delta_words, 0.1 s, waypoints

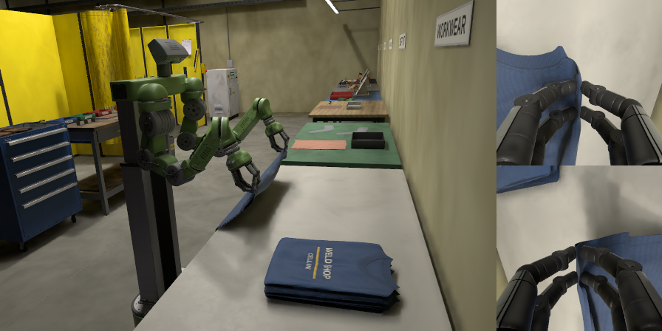R -6 468 1323, 43 89 -13, -86 45 25, 0, tips 18 -8 147, 18 7 146, -18 8 147, -18 -7 148. L 163 469 1897, 43 89 -13, 86 -45 -26, 0, tips 18 6 146, 18 -10 146, -18 -10 146, -18 6 147. Base. Camera 1448, -1 28 96, 100 5 0

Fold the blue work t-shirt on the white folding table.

R right 52 up 25 near 16 tipright 1t501525485i500466478m500464476r500537475 L right 52 up 25 near 16 tipright 1 close 1t500476486i500534478m500534478r500465476 B500500500
